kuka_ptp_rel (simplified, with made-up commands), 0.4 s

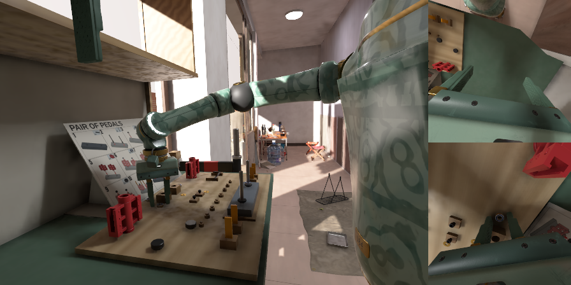R joints 98 23 -106 65 121 -87 121, 612 -180 832, 0 0 -100, 82 58 0, 32. L joints 137 51 -100 101 164 -131 99, 460 269 1141, 0 0 -100, 0 100 0, 110. Torso joints 263. Base. Camera 299 397 1078, 24 -96 -13, -97 -24 -5

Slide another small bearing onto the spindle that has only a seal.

R: PTP_REL {A1 -0.48, A2 -0.15, A3 -0.01, A4 -0.33, A5 -0.36, A6 0.39, A7 -0.25}
